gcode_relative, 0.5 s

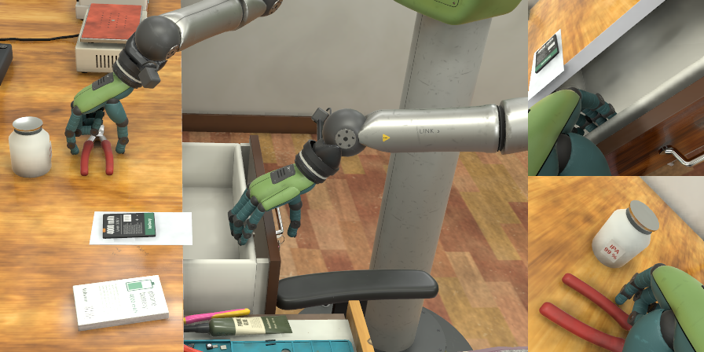R 741 -121 844, 1 1 -100, 90 -44 0, 41, tips 15 8 124, 14 85 125, 6 43 74, -10 40 67, -21 39 60. L 575 158 780, 0 -1 -100, -87 50 -1, 70, tips 15 -4 125, 21 -89 125, 4 -89 125, -12 -89 122, -27 -90 109. Camera 1236 948 1515, -54 -66 -52, -80 59 8

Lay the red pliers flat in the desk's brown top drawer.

T1 G91 G1 X0.0 Y-0.1 Z0.0 A0.0 B0.0 C0.0 S18.7
T1 M100 (thumb) 0.1 3.7 -0.1
T1 M100 (index) 0.0 -6.2 -0.1
T2 G91 G1 X0.0 Y-0.1 Z0.0 A0.0 B0.0 C0.0 S55.5
T2 M100 (middle) 1.0 0.7 0.5
T2 M100 (little) -1.1 -0.6 0.2
